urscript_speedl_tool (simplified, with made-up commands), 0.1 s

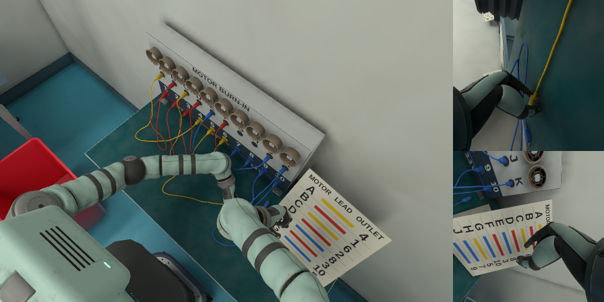R 177 773 162, 42 82 -39, 68 0 73, 12, tips 13 22 104, 13 57 105, 6 36 62. L 86 1063 310, 57 82 -6, 11 0 99, 12, tips 13 -22 104, 13 -57 105, 5 -37 62. Base. Camera 1075, 3 89 45, 100 -4 0

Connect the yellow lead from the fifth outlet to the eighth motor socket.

right: speedl(in_tool([0.000, 0.000, 0.000, 0.00, 0.00, 0.00]), a=5)
right: rq_move(215)
right: set_thumb([0.000, 0.000, 0.000])
right: set_index([0.000, 0.000, 0.000])
right: set_middle([0.000, 0.000, 0.000])
left: speedl(in_tool([0.002, 0.004, 0.004, 0.00, 0.00, 0.00]), a=5)
left: rq_move(219)
left: set_thumb([0.000, 0.000, 0.000])
left: set_index([0.000, 0.000, 0.000])
left: set_middle([0.000, 0.000, 0.000])
set_base([0.000, 0.000, 0.00])
